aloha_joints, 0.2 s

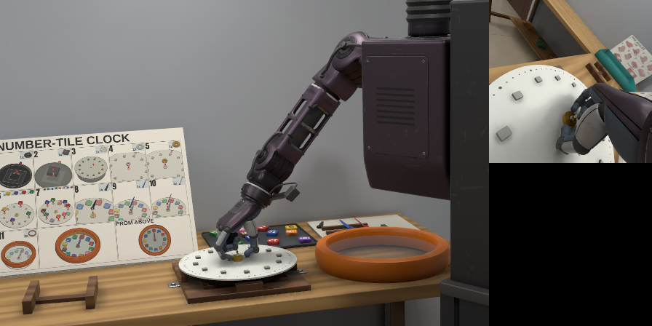R joints 99 15 -146 85 5 13 89, 501 -3 819, 0 0 -100, 24 97 0, 16, tips 15 20 91, 14 60 92, 5 37 62, -8 34 55, -18 33 50. Torso joints 662. Base. Camera -662 994 1276, 74 -65 -17, -67 -74 -4
[1.724, 0.261, -2.546, 1.487, 0.080, 0.220, 1.561, 0.20, 0.015, 0.020, 0.091, 0.014, 0.060, 0.092, 0.005, 0.037, 0.062, -0.008, 0.034, 0.055, -0.018, 0.033, 0.050, 0.662, 0.000, 0.000, 0.000]

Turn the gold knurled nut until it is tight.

[1.727, 0.263, -2.547, 1.499, 0.091, 0.195, 1.572, 0.19, 0.014, 0.021, 0.091, 0.014, 0.058, 0.092, 0.005, 0.037, 0.062, -0.008, 0.034, 0.055, -0.018, 0.032, 0.049, 0.662, 0.000, 0.000, 0.000]
